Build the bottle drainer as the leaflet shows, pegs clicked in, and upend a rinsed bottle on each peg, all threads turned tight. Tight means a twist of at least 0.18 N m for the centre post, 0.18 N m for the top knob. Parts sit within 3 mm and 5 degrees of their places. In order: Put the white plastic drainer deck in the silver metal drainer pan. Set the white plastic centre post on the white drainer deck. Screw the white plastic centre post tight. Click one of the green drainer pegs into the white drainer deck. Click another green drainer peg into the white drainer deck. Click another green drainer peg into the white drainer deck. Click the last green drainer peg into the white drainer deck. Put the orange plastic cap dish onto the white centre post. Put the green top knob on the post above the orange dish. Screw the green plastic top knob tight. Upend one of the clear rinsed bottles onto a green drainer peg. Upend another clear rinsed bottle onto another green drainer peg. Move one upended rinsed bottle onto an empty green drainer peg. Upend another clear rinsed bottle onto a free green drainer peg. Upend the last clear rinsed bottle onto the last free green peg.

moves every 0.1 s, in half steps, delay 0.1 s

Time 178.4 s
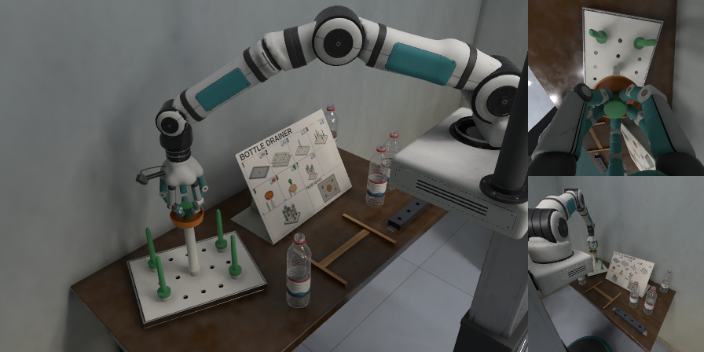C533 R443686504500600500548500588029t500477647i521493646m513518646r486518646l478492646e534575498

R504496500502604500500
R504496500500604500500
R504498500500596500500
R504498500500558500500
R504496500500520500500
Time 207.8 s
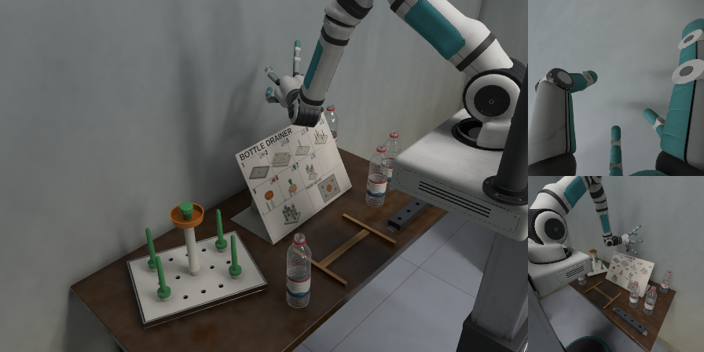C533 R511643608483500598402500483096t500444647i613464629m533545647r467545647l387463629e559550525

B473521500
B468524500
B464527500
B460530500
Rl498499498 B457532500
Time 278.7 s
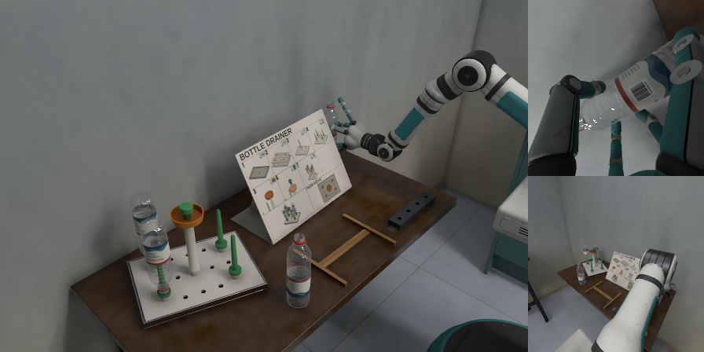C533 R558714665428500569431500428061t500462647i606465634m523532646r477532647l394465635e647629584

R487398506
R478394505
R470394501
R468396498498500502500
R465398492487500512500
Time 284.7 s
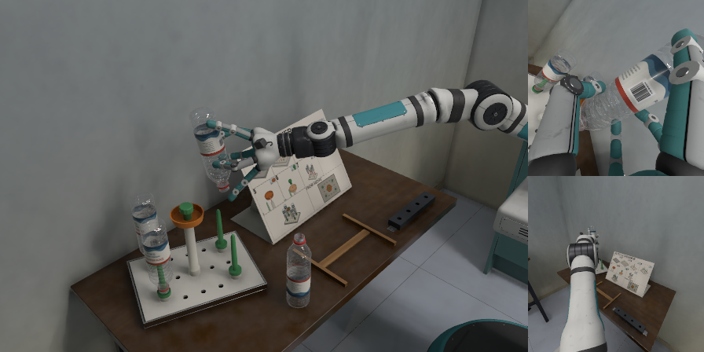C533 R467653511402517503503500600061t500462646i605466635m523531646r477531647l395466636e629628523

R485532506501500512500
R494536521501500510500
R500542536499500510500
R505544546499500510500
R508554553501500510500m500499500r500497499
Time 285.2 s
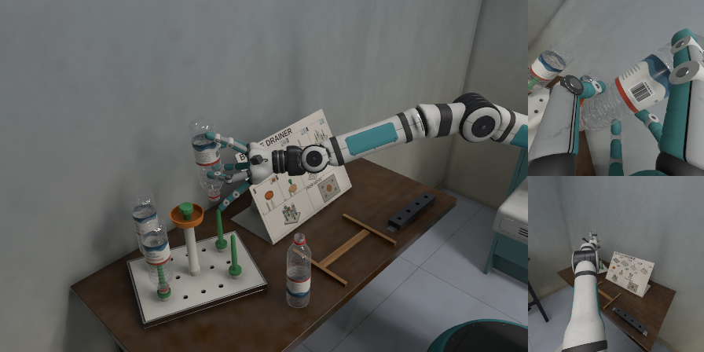C533 R463663515400507504504500600061t500462646i605466635m523531646r477531647l395466636e625637525

R511554561501500508500
R510544551501500506500
R508526533
R506510513500500502500
hold
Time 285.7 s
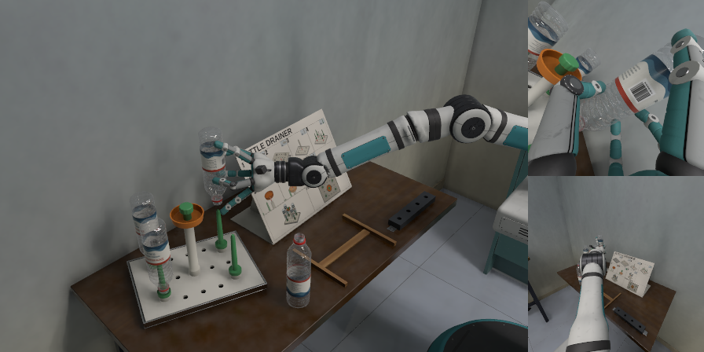C533 R464676529400501503503500600061t500462646i605466635m523532646r477531646l395466636e623640530

R504496502
hold
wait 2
R504506500
R504516500
R502522500
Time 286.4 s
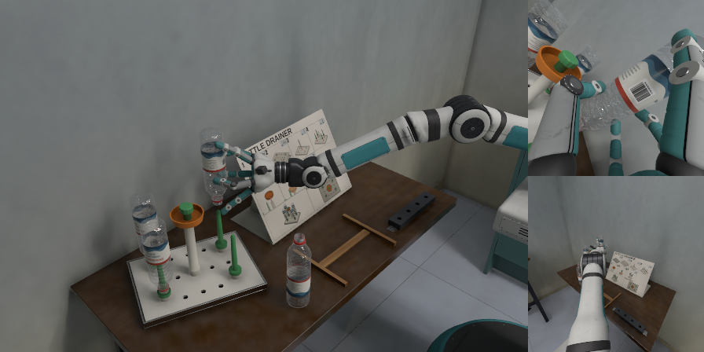C533 R464677529400500504504500600061t500462646i605466635m523532646r477531646l395466636e623641531

R502522502
R504524502
R504522502
R504524500
R504524500
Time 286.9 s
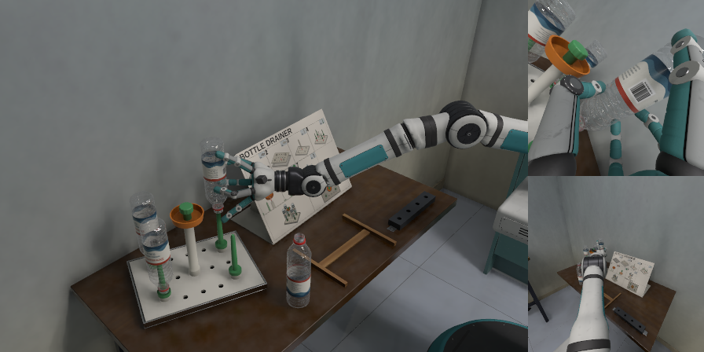C533 R464684529400500504504500600061t500462646i605466635m523532646r477531646l395466636e622645531

R504512500
hold
hold
hold
R504510500
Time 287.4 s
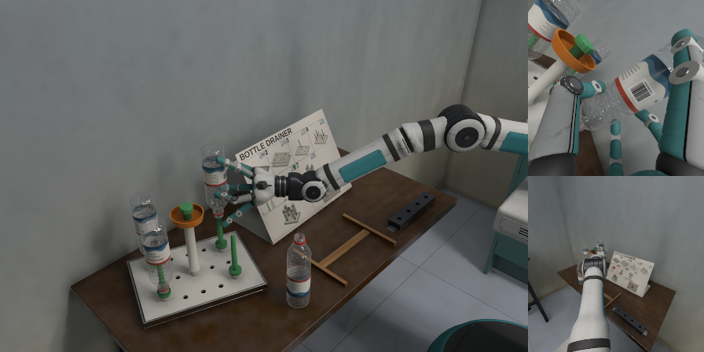C533 R464688529400500504504500600061t500462646i605466635m523532646r477531646l395466636e621647531

R504524500
R504542500m500498500r501498500
R504552502
R504562502
R504560500
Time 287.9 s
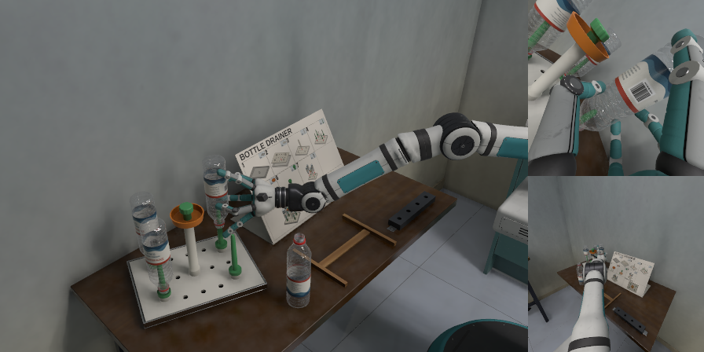C533 R464699529400500503503500600061t500462647i605466635m523531646r477531647l395466636e619653530

R504552500
R504538500
R504528502
R504520502m500499500r501499500l498499498
R504508502t500501500l499500499
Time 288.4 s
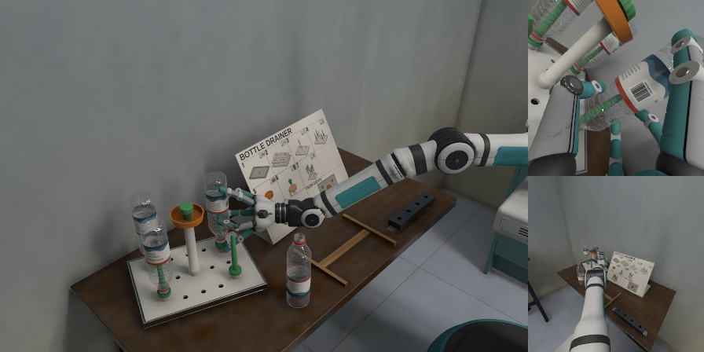C533 R464711529400500503503500600061t500462647i605466635m523531646r477531647l395466636e618663530

Rt500499500m501500500r500501500l499500500
Rm501501500r499501500
R504496500t500499500
Rt500499500m501501500r499501500l499500499
Rt500497500m502503500r498503500
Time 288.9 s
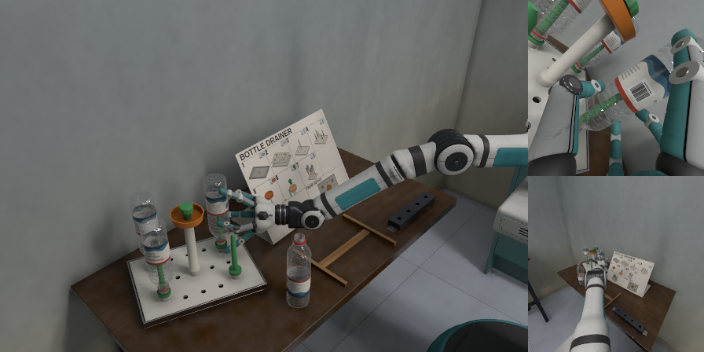C533 R464712529400500504504500600064t500460647i605466635m524533647r476532647l395466636e618664530

Rt500493500i503499498m504505500r496506500l498499499
Rt500492500i505498496m505507500r495507500l495498496
Ri506498495m503505500l494498495
Rl495498495
Ri503499497l497499497
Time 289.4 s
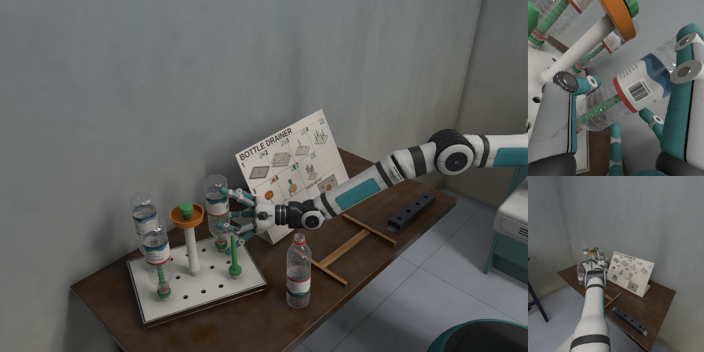C533 R464712529400500503503500600080t500452647i610464632m528539647r471539647l390464632e618664530

Rl497499497
Ri502500499
hold
hold
R516492500t500498500m502502500r499501500l497499497
R532488500
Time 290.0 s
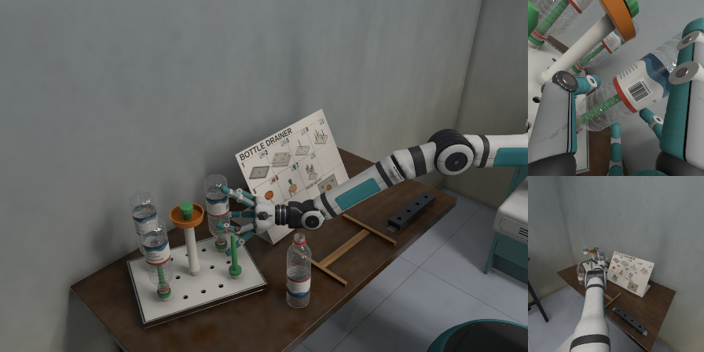C533 R465712529400500504504500600082t500451647i613464629m528540647r471540647l389464631e618664530

R546484499
R556484497t500499500
R568482496t500496500m502503500r498504500
R580484495500498500500t500495500m503504500r497505500
R589484490500496500500t500495500
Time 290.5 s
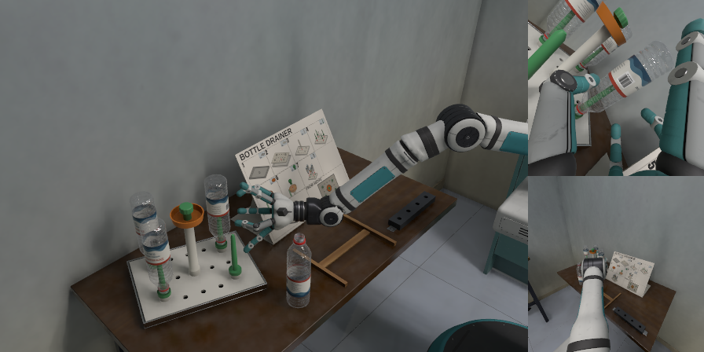C533 R479709529400500503503500600088t500448647i613464629m531542647r469542647l388464630e621646530

R594488481500494500500
R595490469500492500500t500499500
R592494461500490500500
R589496455500490502500
R587498452500492502500
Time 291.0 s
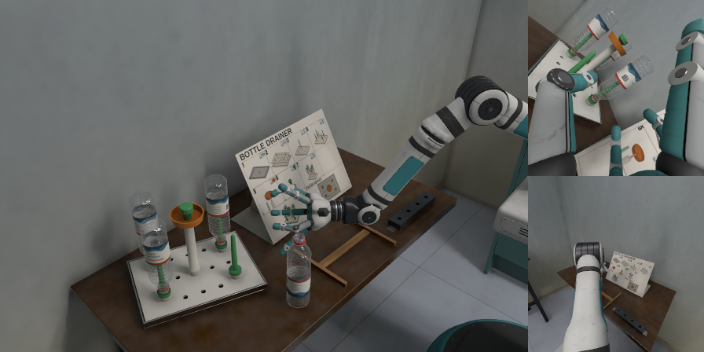C533 R504707521400501496496500600095t500444647i613464629m533545647r467545647l388464630e629627529

R584498446
R584500444500498500500
R582502440
R577506437
R571514431
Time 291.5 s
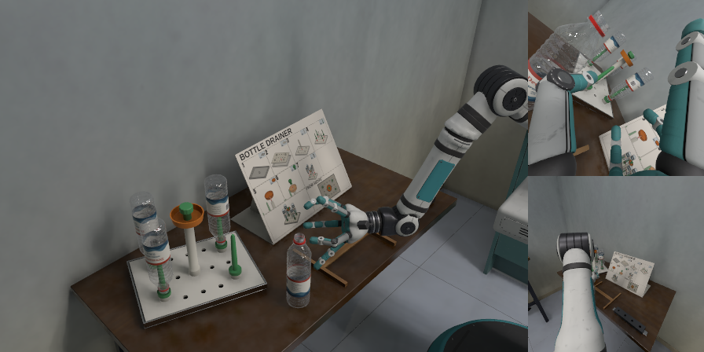C533 R527707506400500493493500600095t500444647i613464629m533545647r467545647l388464630e637618521

R562522428
R550532428
R536538429
R522532447
R514522468
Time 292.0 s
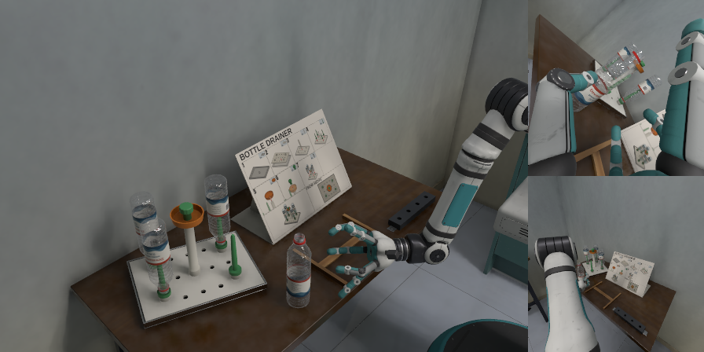C533 R540715487400500493493500600095t500444647i613464629m533545647r467545647l388464630e639620507

R506508485
hold
R502498500
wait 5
R500498500
hold
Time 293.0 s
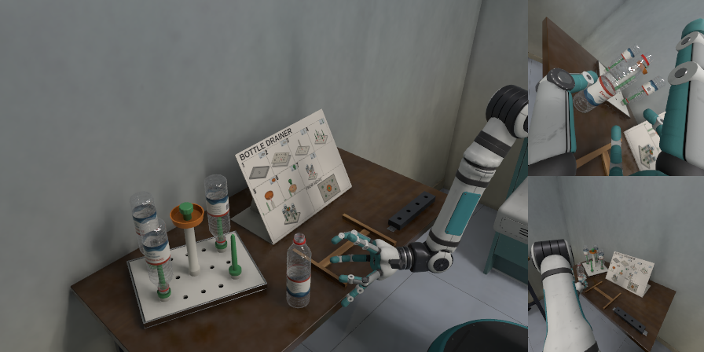C533 R541718484400500493493500600095t500444647i613464629m533545647r467545647l388464630e638623504

hold
hold
R488496501
R470496500t500502500m499499500r501498500l499500499
R451496498t500505500m497496500r503496500
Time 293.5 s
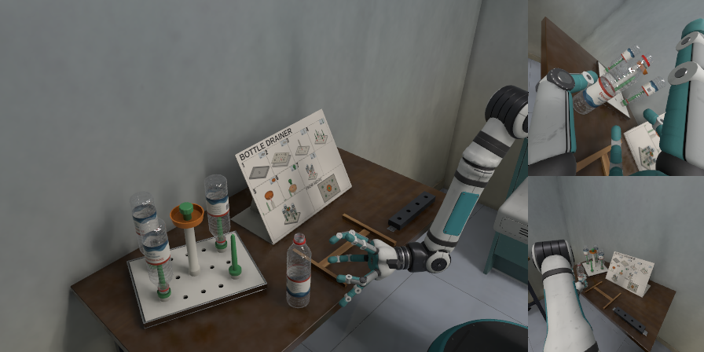C533 R538717483400500493493500600095t500444647i613464629m533545647r467545647l388464630e637624504

R439498497t500505500
R435498497t500505500m497496500r503496500
R437498497i499500500
R449498498t500503499i498500502r502497499l501500500
R466496498t500501500i500500499r501499500l498499498
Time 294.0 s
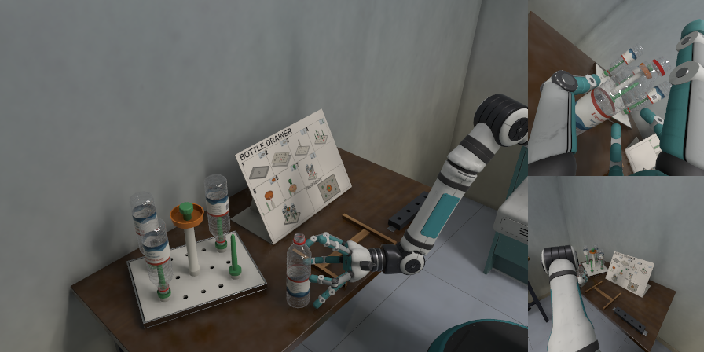C533 R522717483400500493493500600083t500451647i612464630m529541647r471541647l389464631e634629505

R484496498l496499496
Rl496499496
Ri504499497l497499497
Rt500502500i503499497m499499500r501498500
Rt500505500m497496500r503495500
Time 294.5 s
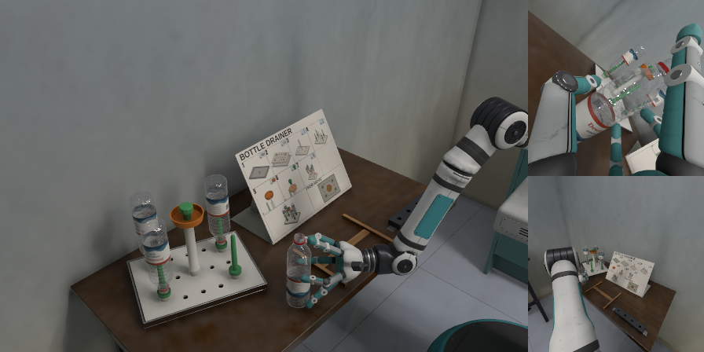C533 R518717482400500493493500600082t500451647i611464631m529540647r471540647l390464632e632631506

Rt500505500
Rt500505500m497496500r503495500
Rt500505500m497496500r504495500
Rt500505500m497496500r504495500
Rt500505500m497496500r504495500
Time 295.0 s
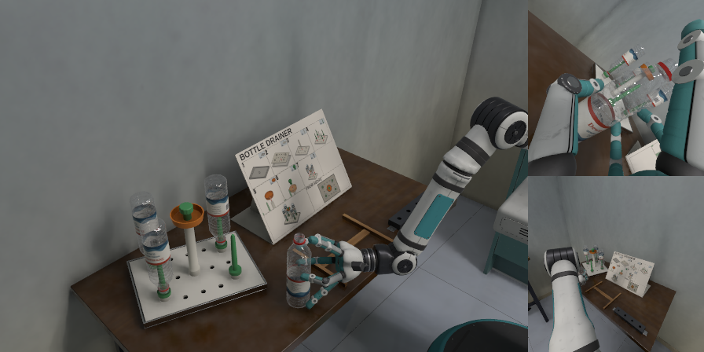C533 R518717482400500493493500600068t500459647i612464629m525535647r476533647l389464631e632631506

Rt500505500m497496500r504495500
Rt500500499m497496500r501499499
R502496502t500500499m499498500
Rt500505498i499500501m499499499r502496498l499500499
Rt500506499i496501503m500500499r502496499l501500500
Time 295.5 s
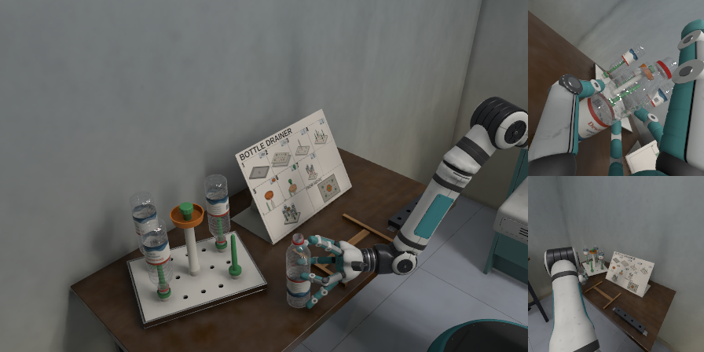C533 R518717482400500493493500600062t500460647i612464629m523531647r478531647l389464631e632631506

Ri495501505l501500501
Rt500504500i495502505m500498500l501500500
Ri496501503l499500499
Rt500503499i498501501
Ri500500499l503501502
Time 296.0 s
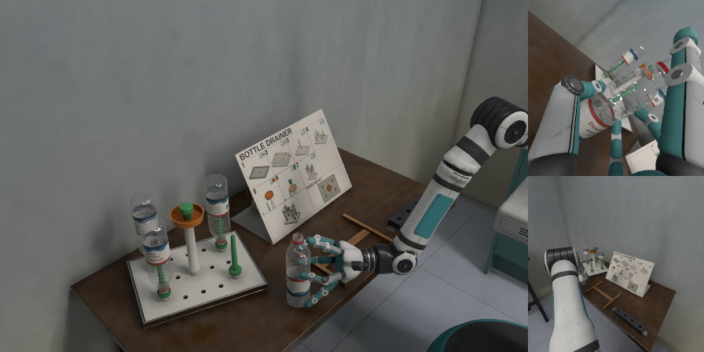C533 R518717482400500493493500600061t500462647i605466635m523532647r478531647l392465633e632631506

R502496500i499500500
R502482500
R502464500502500500500
R502456502512500501500
R500458502527500503500
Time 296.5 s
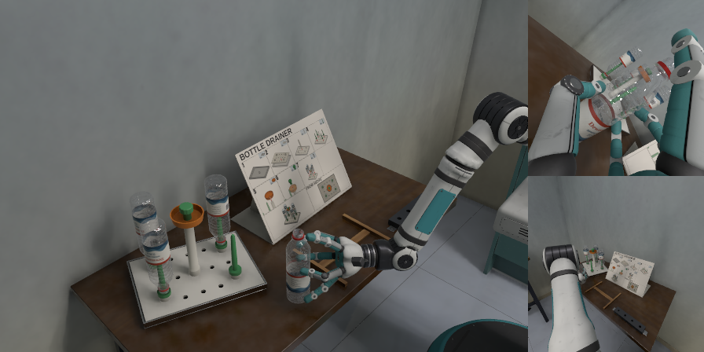C533 R518712482400500493493498600060t500462647i605466635m523531647r478531647l395466635e634628506

R493452507547498505500
R485446510565498505500
R480446514573498506500
R476450517575496505500
R474454517575496507500
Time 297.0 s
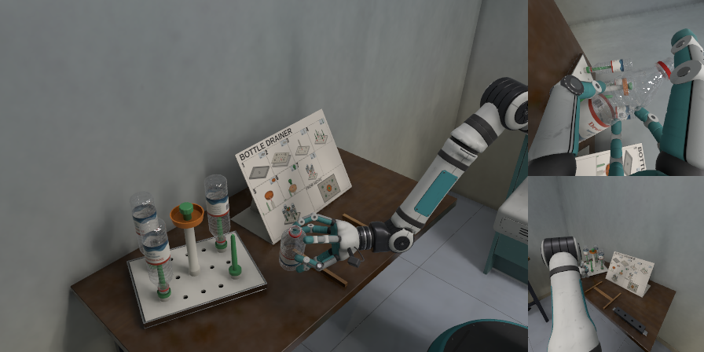C533 R514700485400500492493446584060t500462647i605466635m523531647r478531647l395466635e637621510

R472456517575498507500
R472462515575498507500
R472462515575496507500
R472466515575498507500
R472468515576498509500
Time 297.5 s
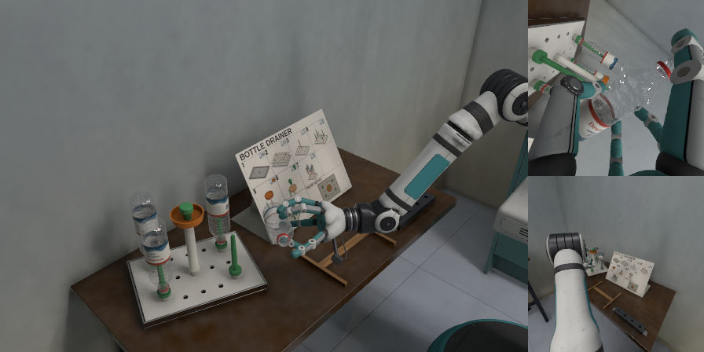C533 R505689489401500489497404527060t500462647i605466635m523531647r478531647l395466635e638618515

R472472515576496509500
R470474516576496509500
R470474516576498509500
R469476514576498511500
R468478516576498511500
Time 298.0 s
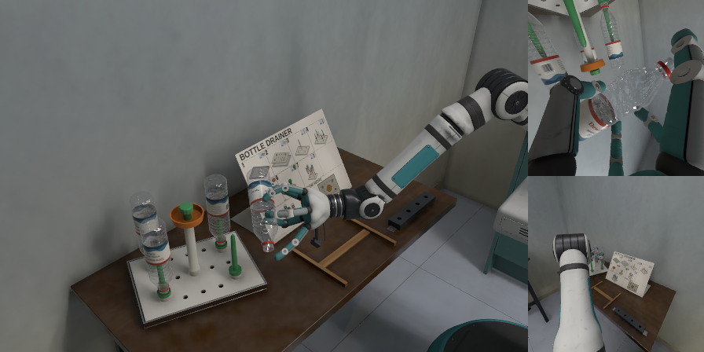C533 R496682493401500487506411456060t500462647i605466635m523531647r479531647l395466635e637618518

R464482516576498511500
R462482517576496511500
R458482517574496512500
R454484519574498512500
R454484519570498512500
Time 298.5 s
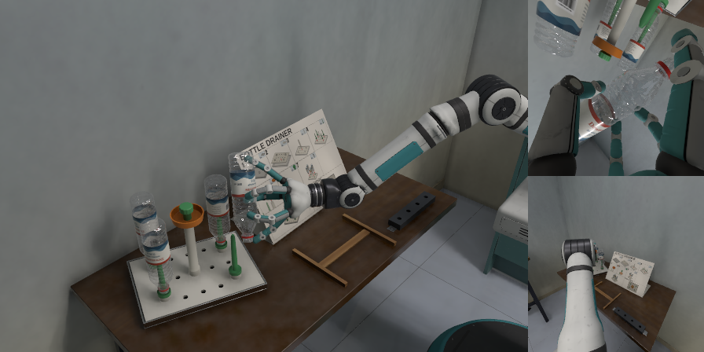C533 R482678498401500483516471406060t500462647i605466635m523531647r479531647l395466635e631625522

R464486516553498508500
R475490511533500506500
R491492505517500504500
hold
hold
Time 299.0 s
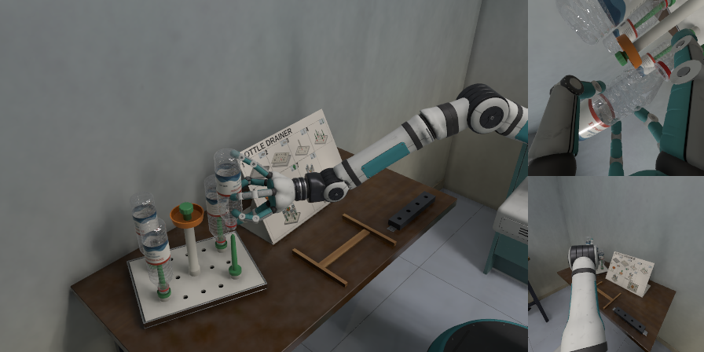C533 R476676501402500483517500402060t500462647i605466635m523531647r479531647l395466635e628630523

hold
R502498500
hold
R504502500
R506510497
R506518497
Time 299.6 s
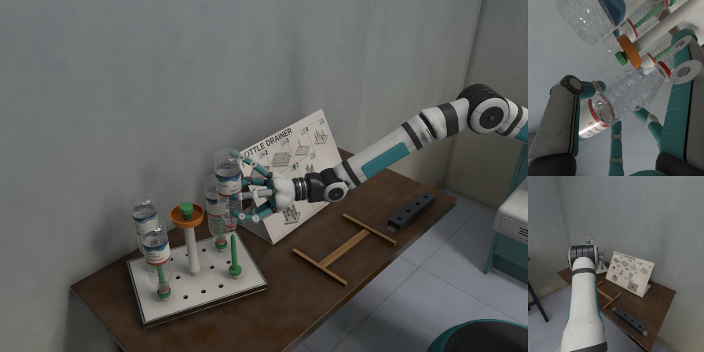C533 R476677501402500483517500402060t500462647i605466635m523531647r479531647l395466635e628630523

R504522500i500500501m498499499r500496499
R504522500
R504524500
R504524500
R504526500
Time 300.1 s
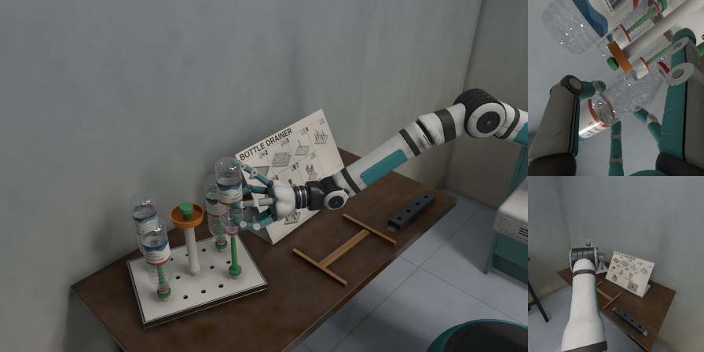C533 R476683500402500483517500402060t500461647i605466636m522531646r478530647l395466635e627633523

R502518500i500500499m501499500
R502506500
hold
hold
R504496502
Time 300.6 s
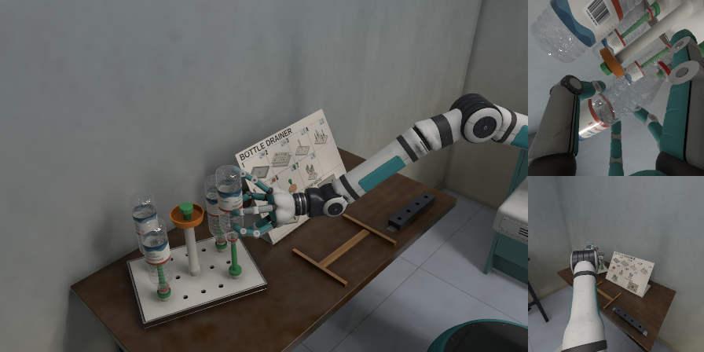C533 R476688500402500483517500402060t500461647i605466635m522531646r478530647l395466635e625636523

R504502502
R504514500
R504532500
R502548500
R502558500
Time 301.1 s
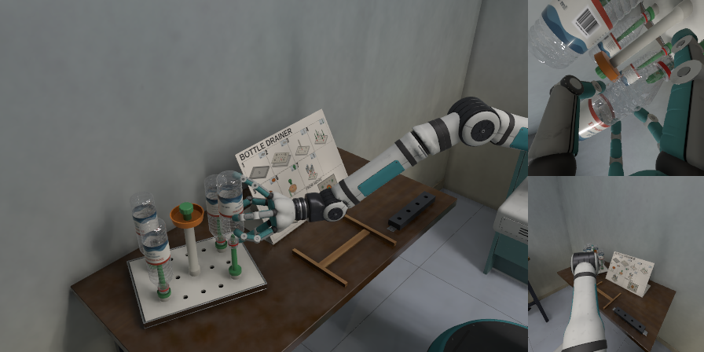C533 R476693500402500483517500402060t500461647i605466635m522531646r478530647l395466635e625638523

R504562502
R504556502
R504546502
R504534500
R504524500
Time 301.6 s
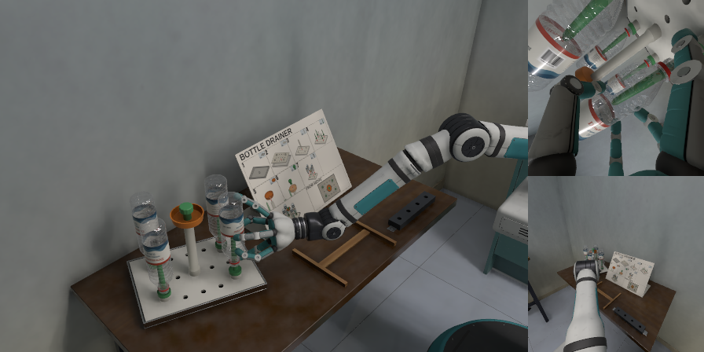C533 R476709500402500483517500402060t500462647i605466635m522531646r478530647l395465635e621649522

R504514500t500502500r500498500
Rt500501500m499500500r500500501
R504498500t500499500m500501500r500501500
Rm501501500r499501500
Rt500498500m502501500r499501499
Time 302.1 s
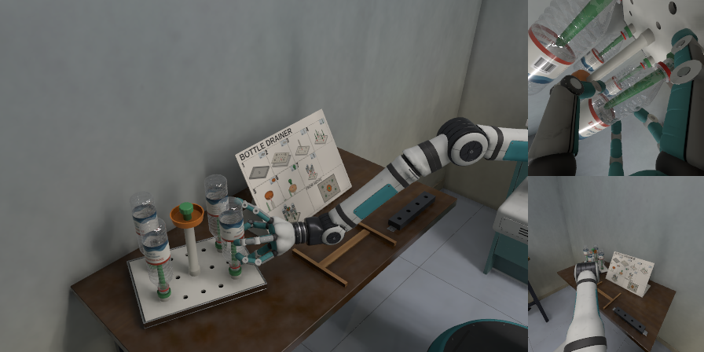C533 R476712500402500483517500402061t500461647i605466635m522532646r478531647l395466635e620652522

Rm502501500
R502496502t500495500m503504500r497504500
Rt500492500i504499497m505507500r494507500l496499497
Rt500492500i505499496r494507500l494498496
Rr496505500l494498495
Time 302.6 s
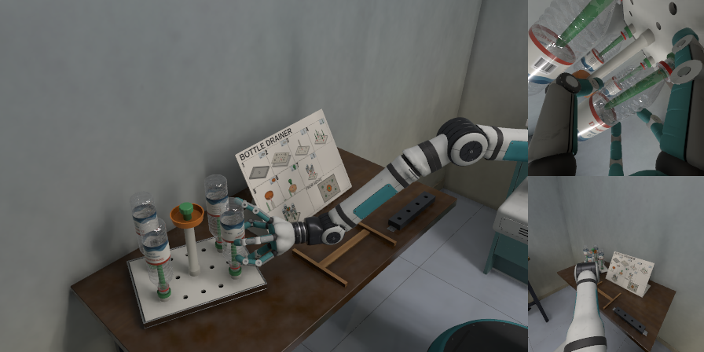C533 R476712500402500483517500402077t500453647i608465633m527538646r473537647l392465633e620652522

Ri504499497l496499496
hold
Ri502499499l498499498
Ri501499499
hold
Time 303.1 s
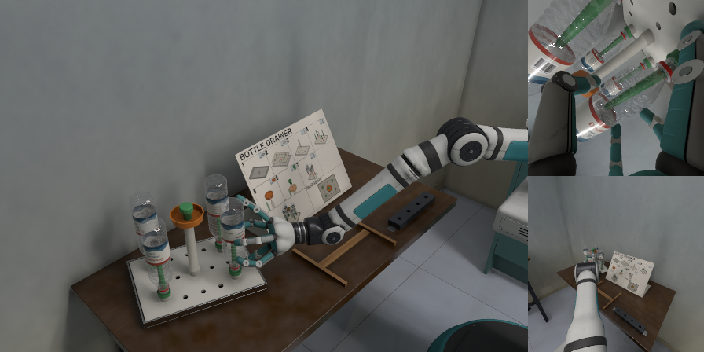C533 R476712500402500483517500402081t500451647i613464629m529539646r471539647l388463629e620652522

hold
Ri503499497
Ri504499496
R504496500
hold
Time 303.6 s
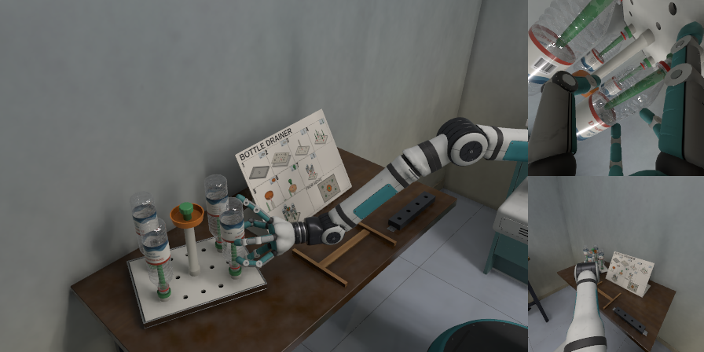C533 R476712500402500483517500402081t500451647i610464631m529539646r471539647l387463629e620652522

Ri502499498
hold
hold
Ri503499497
hold
R512494501t500498500m501502500r499502500
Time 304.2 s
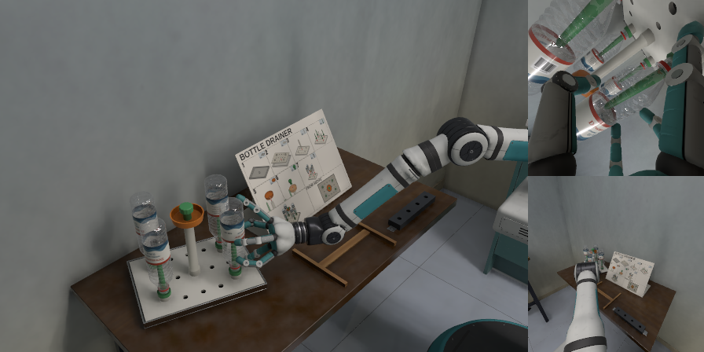C533 R476712500402500483517500402081t500451647i611464631m529539646r471539647l387463629e620652522

R525490503
R539486506
R549484508
R555484510
R560484511
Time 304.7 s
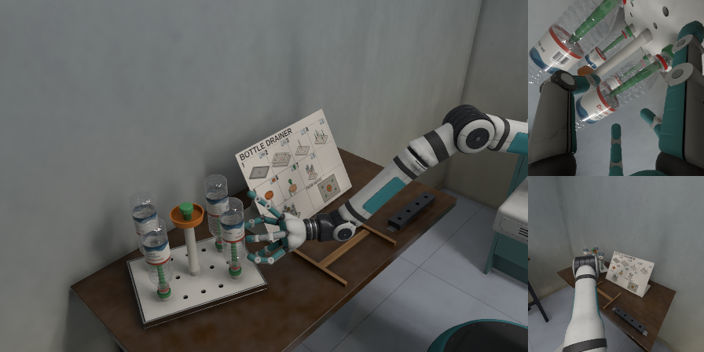C533 R485710502402500483517500402085t500449647i611464631m529541646r470541647l387463629e623643523

R562480511
R560474511
R564466511
R572462512
R562466511
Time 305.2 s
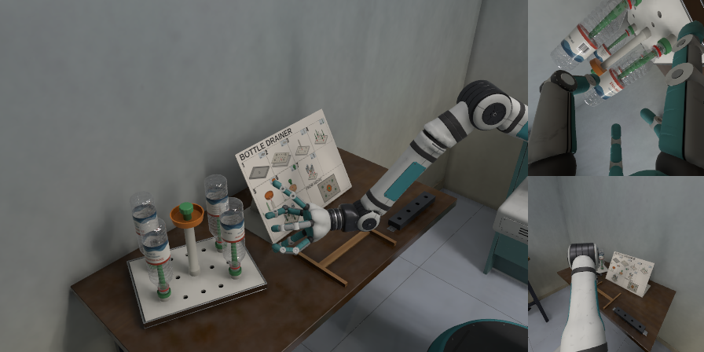C533 R502703504402500483517500402085t500449647i611464631m529541646r470541647l387463629e629628524

R541476507
R521488504
R508494503
R504496502
hold
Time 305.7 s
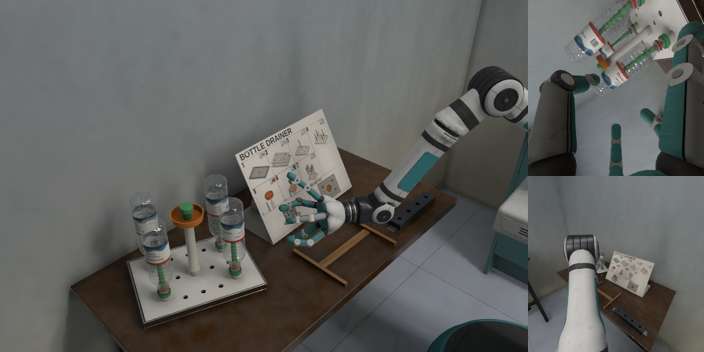C533 R509699506402500483517500402085t500449647i611464631m529541646r470541647l387463629e635619525

hold
hold
hold
hold
hold
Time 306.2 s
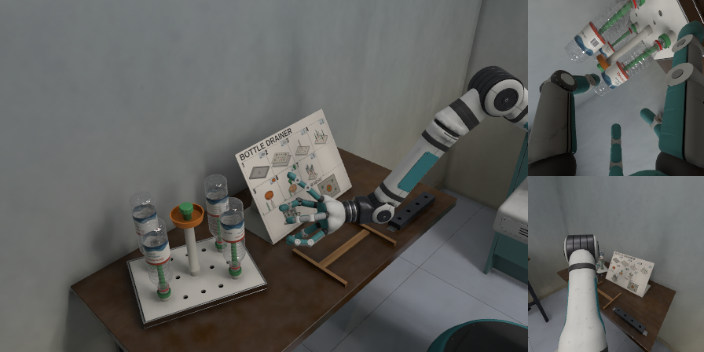C533 R509699506402500483517500402085t500449647i611464631m529541646r470541647l387463629e635619525

hold
hold
hold
hold
hold
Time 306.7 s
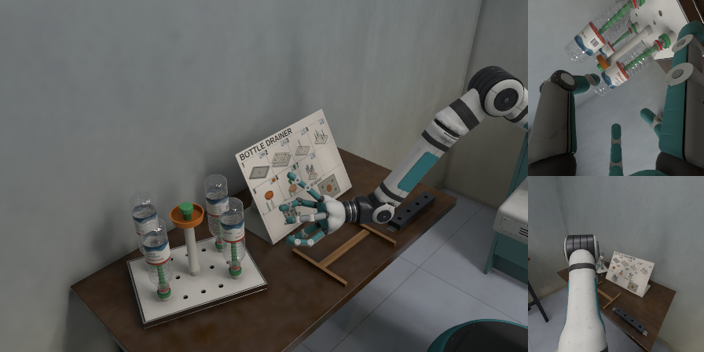C533 R509699506402500483517500402085t500449647i611464631m529541646r470541647l387463629e635619525

done
